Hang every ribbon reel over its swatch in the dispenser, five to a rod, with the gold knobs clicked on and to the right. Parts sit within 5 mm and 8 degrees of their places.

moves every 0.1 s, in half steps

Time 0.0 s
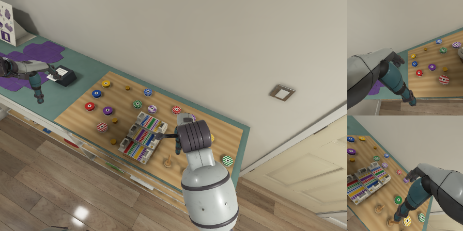C555 R525657333500600501512499599119t521486652i530630654m506630655e553659212 L378647378500600500489500401119t521514652i530370654m506370654e269631329

hold
R500496500 L500496500
R500488500e500486497 L500486500e507514512
R499476498e498472494 L500474497e512516518
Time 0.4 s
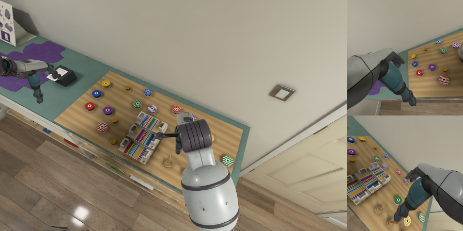C555 R525656333500600501512499599119t521486652i530630654m506630655e553658212 L378645378500600500489500401119t521514652i530370654m506370654e269632330

R499464498e498456491 L502464499e517512520
R500454497e497444490 L499456498e518498516
R502444499e497436490 L499446498e519490513
R500450500e497440490 L499452498e515484509
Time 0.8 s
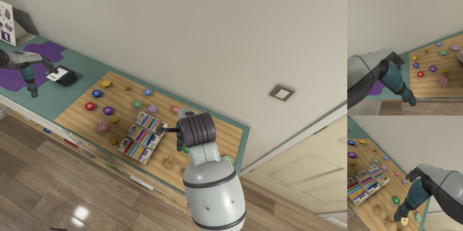C555 R525647333500600500512500599119t521486652i530630654m506630655e552647210 L378637378500600500489500401119t521514652i530370654m506370654e273632333

R500458500e498450491 L502460499501500502500e512482505
R500466500502500499500e498456491 L501464502e508480504
R500462500e497452490 L503460500e508478504
R500462500e498452491 L500460500500500500500e507478502
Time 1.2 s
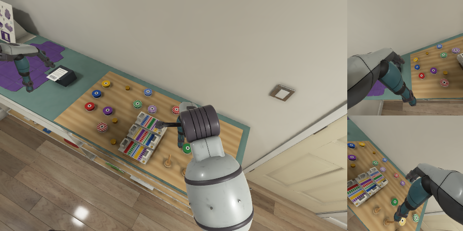C555 R525638333500600501512499599119t521486652i530630654m506630655e551637209 L378628378499600500489500401119t521514652i530370654m506370654e275628334

R500458500501500502500e498448491 L499458498e507476502
R499450498e497440490 L500450500502500499500e508470501
R499450498e497436490 L502452499e508468501
R500450500e494434489 L500450497e510464502
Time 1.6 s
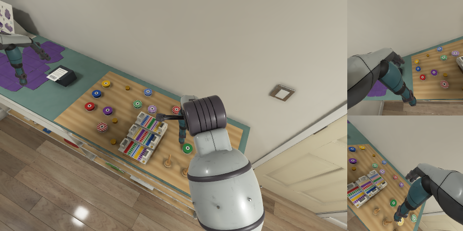C555 R525629333500600501512499599119t521486652i530630654m506630655e551625207 L378618377500600501489501401119t521514652i530370654m506370654e277622334

R500458500e495442491 L499458498e507468499
R500460500e497446490 L500460500e507472499
R500456500e495442488 L500456500e509468498
R500458500e495442488 L501458502e507468496
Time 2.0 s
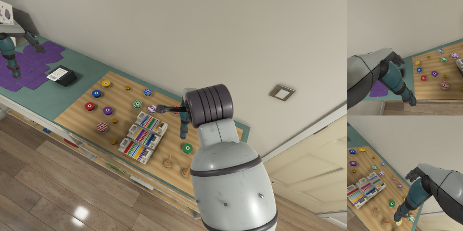C555 R525620333500600501512499599119t521486652i530630654m506630655e550613205 L378609377500600501489501401119t521514652i530370654m506370654e279616334

R500460497e495442488 L500462500e507472496
R500456500e494436487 L500458500e509470495
R501454502e493430485 L502454499e511468494
R500462500e493432485 L500460500e511472494
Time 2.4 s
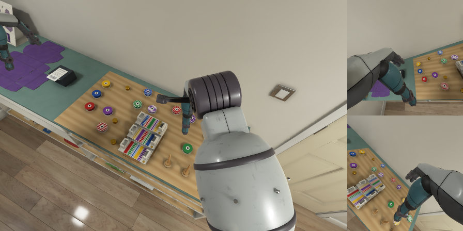C555 R525611333500600501512499599119t521486652i530630654m506630655e548599202 L378601377500600501489501401119t521514652i530370654m506370654e280609333

R500464500e493432485 L498464501e511476494
R500470500e494432487 L500472503e509480492
R500480503e494438489 L501484504498500501500e509488492
R501496504499500498500 L501498504e510504497
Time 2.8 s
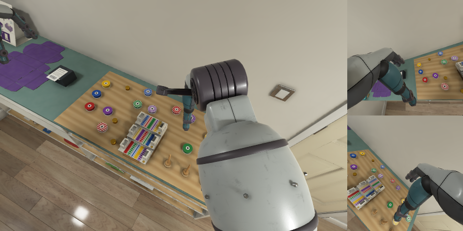C555 R525606333500600501512499599119t521486652i530630654m506630655e547586199 L378596378500600500489500401119t521514652i530370654m506370654e282605331

R501506504 L501508504e511518504
R501506504 L501506504
R501496502501500502500 L501496502500500500500
hold
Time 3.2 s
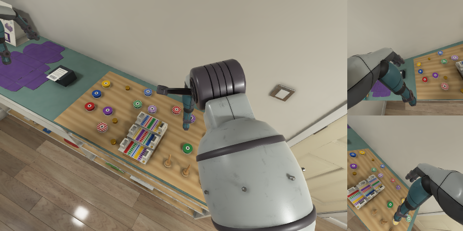C555 R525607334500600500512500599119t521486652i530630654m506630655e547584200 L378597379500600499489499401119t521514652i530370654m506370654e284608332

hold
E503500
E521499
E552497
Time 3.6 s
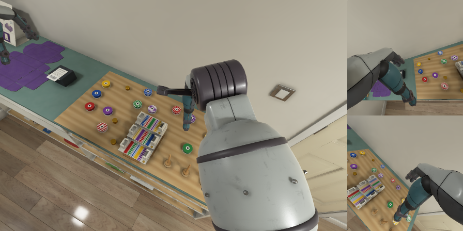C555 R525607333500600501512499599119t521486652i530630654m506630655e547584200 L378597378500600499489499401119t521514652i530370654m506370654e284608332

E585495
E606494
E607494
E587495
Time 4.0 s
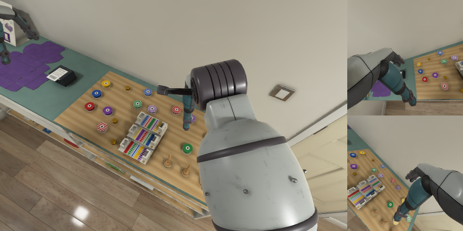C555 R525607333500600501512499599119t521486652i530630654m506630655e547584200 L378597378500600499489499401119t521514652i530370654m506370654e284608332

hold
hold
hold
hold
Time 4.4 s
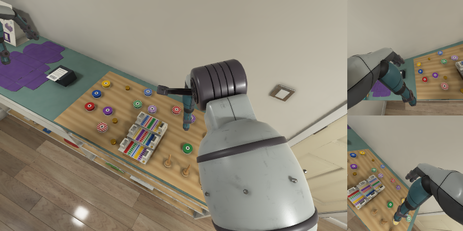C555 R525607333500600501512499599119t521486652i530630654m506630655e547584200 L378597378500600499489499401119t521514652i530370654m506370654e284608332

hold
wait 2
B500499499
B502495495
R500500500 B505489488
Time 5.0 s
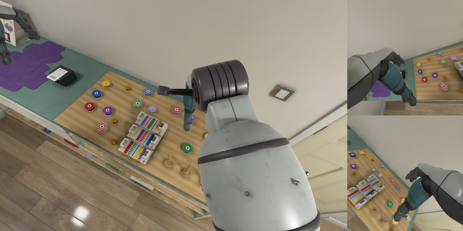C555 R526606332500600501513499599119t521486652i530630654m506630655e547584199 L380597378500600500488500401119t521514652i530370654m506370654e285608332

B508482481
B511476474
B513470468
B514466464
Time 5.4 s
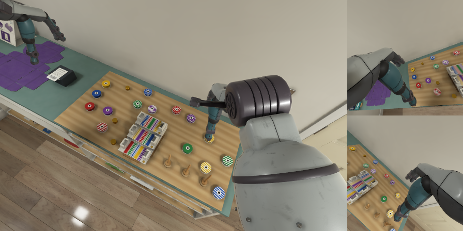C555 R547607324500600501520499598119t521486652i530630654m506630655e556584190 L404597381500600499480499402119t521514652i530370654m506370654e303608341

B515463461
B516462459
B516462458
L500500500 B515463459
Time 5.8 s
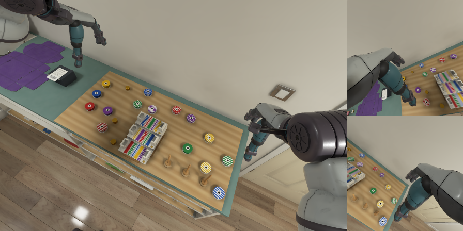C555 R572607310500600501530499595119t521486652i530630654m506630655e569584175 L436597381500600500471499404119t521514652i530370654m506370654e335607353

B514465462
B513468466
B512472471
B510478476
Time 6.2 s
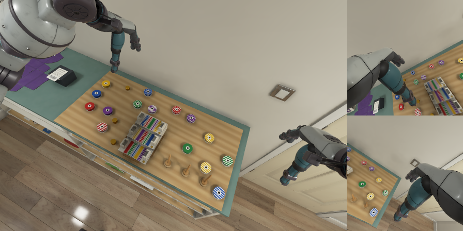C555 R598607293499600501540499592119t521486652i530630654m506630655e579584160 L470597378499600500461499408119t522514652i530370654m506370654e364607360

B507485483
B503492491
hold
hold
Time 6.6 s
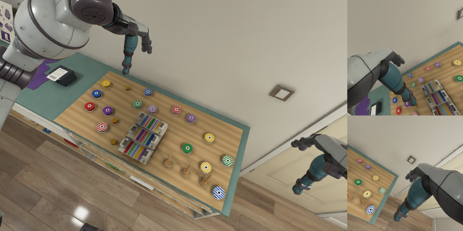C555 R603607288499600501542499591119t521486652i530630654m506630655e582584154 L478597376499600500459499409119t522514652i530370654m506370654e373607361

hold
hold
hold
hold
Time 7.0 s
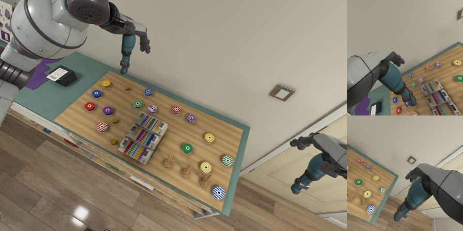C555 R602607289500600501542499591119t521486652i530630654m506630655e582584155 L476597376500600500459500409119t521514652i530370654m506370654e373608361

hold
hold
hold
hold
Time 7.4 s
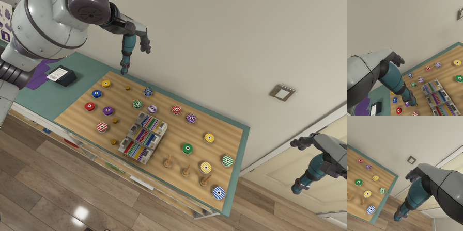C555 R602607288500600501542499591119t521486652i530630654m506630655e582584154 L477597376500600500459500409119t521514652i530370654m506370654e373608361

hold
R504502498
R505506496500498500500
R508512490498496501500
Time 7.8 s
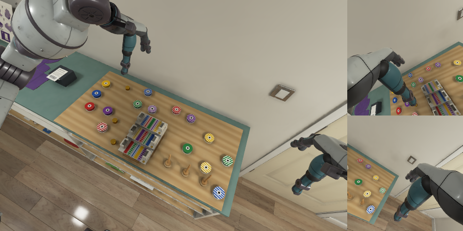C555 R603607288500600501541499591119t521486652i530630654m506630655e582585154 L477597376499600500459499409119t521514652i530370654m506370654e373608361

R511520486497494503500
R516528482497494503500e507536490
R519538480497490503500e507542492
R521544479497488503500
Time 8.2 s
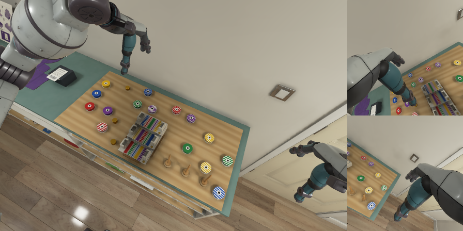C555 R606613284498600499536502593119t521486652i530630654m506630655e584592153 L477597376500600500459500409119t521514652i530370654m506370654e373608361

R519552478495484504500
R516558482494482505500e513572500
R511566486494478505500e511568506
R506570493496474506500e510572513
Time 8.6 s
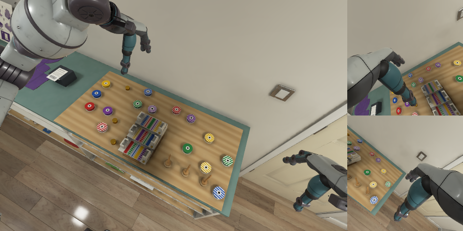C555 R609625281495600495523506597119t521486652i530630654m506630655e586607153 L477596376500600500459500409119t521514652i530370654m506370654e373607361

R498578501496470506500e509584520
R493578510496468506500e512584530 Le501502502
R486580517496464506500e512586541
R476572529500460504500
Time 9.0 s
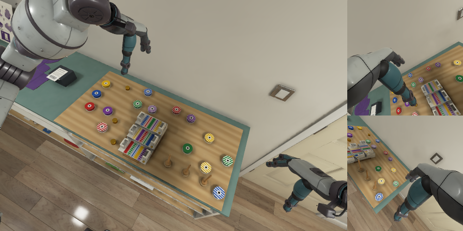C555 R608639282492599493503508600119t521486652i530630654m506630655e589624159 L477597376499600500459499409119t521514652i530370654m506370654e373608361

R466574536500458504500
R457572546502456504500e509588571
R453560555503454503500e507578576
R446554560503452503500e504568580
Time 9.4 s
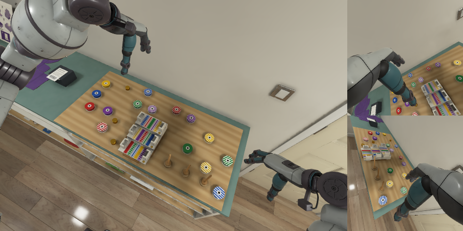C555 R600653291493599492472506596119t521486652i530630654m506630655e590641171 L477597376499600500459500409119t521514652i530370654m506370654e373608361

R443546564504452500500e502560585
R440538565506454499500e499554589
R440532565506456499500e497546585
R439526563506458499500e495538584
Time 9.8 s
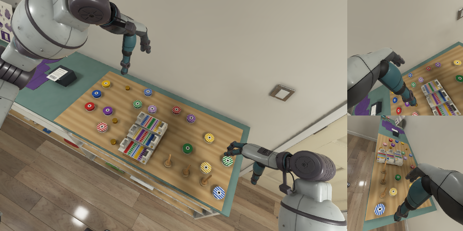C555 R587662305496600494440502580119t521486652i530630654m506630655e590652189 L477597376499600500459500409119t521514652i530370654m506370654e373608361

R440518561508460498500e494528578
R444514555507462497500e493520571
R449508548505466497500e493514565
R455506541505470497500e494512558
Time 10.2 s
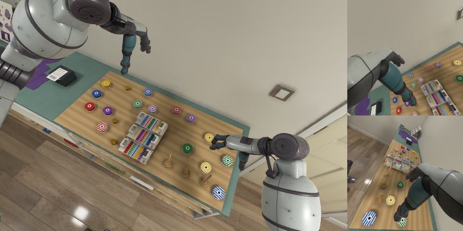C555 R577664315499600497423501564119t521486652i530630654m506630655e589657203 L477597376499600500459499409119t521514652i530370654m506370654e373607361

R460502534505476497500e493510547
R470504525504482498500e494508536
R480498518503488501500e496502524
R489500510503494501500
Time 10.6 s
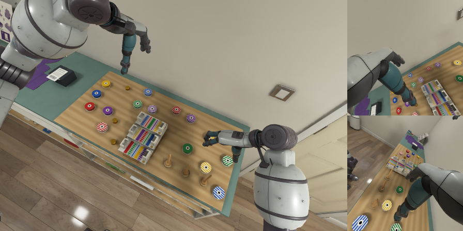C555 R571665321500600500415500552119t521486652i530630654m506630655e588658211 L477597377499600500459499409119t521514652i530370654m506370654e373607361

hold
hold
R500504500500500500500 L498502501
R500522500t500503501i500497501m500496500 L489520505500502500500t500497501i500503501m500504500e471500498
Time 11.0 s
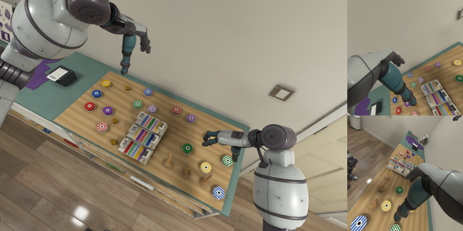C555 R570665321500600500414500552119t521486652i530630654m506630655e588658212 L477597376499600500458500409119t522514652i530370654m506370654e373608361

R500546500t500507501i500493501m500493500 L477544513500504500500t500493501i500507501m500507500e445498495
R500574500t500510501i500490501m500490500 L462570522500504500500t500490501i500510501m500510500e412500490
R500592500t500511500i500490500m500489500 L453588526500506500500t500489500i500510500m500511500e404522487
R500606500t500510500i500490500m500489500 L446600527499508498500t500490500i500510500m500511500e407548486
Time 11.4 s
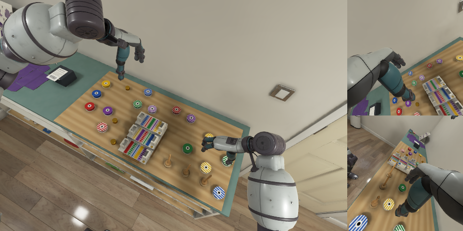C555 R571681321500600500415500552099t522498653i530617655m506618654e587663208 L469612381499600500455500411099t522502653i530383655m506382654e358609360

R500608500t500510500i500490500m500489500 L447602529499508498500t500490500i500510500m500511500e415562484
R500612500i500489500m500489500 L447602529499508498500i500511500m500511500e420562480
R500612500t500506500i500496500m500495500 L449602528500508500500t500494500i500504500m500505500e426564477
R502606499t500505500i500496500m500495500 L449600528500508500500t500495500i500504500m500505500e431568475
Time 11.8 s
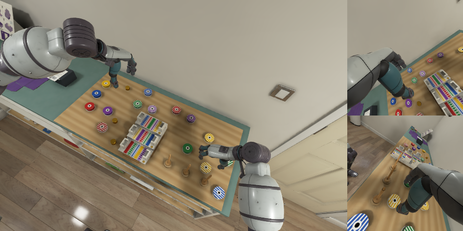C555 R571702322500600500414500552080t522507653i530607655m506607654e584670204 L459632386499600500450500413080t522493653i530393655m506393654e342621356

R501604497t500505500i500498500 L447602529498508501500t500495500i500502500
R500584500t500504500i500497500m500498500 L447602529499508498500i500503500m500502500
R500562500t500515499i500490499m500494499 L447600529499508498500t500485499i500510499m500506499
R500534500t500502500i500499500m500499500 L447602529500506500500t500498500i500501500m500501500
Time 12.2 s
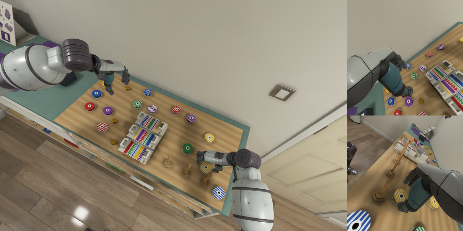C555 R571718321500600500415500552064t522517653i530600654m506603654e581676202 L448652392500600500445500416064t522483653i530400654m506397654e328633350

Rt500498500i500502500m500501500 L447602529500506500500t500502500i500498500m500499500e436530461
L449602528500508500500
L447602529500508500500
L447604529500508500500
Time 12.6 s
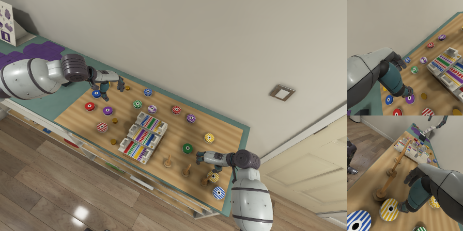C555 R571719321500600500415500552072t521512653i530605655m506605654e580676202 L438673397499600500441499419073t522488653i530395655m506395654e317639342

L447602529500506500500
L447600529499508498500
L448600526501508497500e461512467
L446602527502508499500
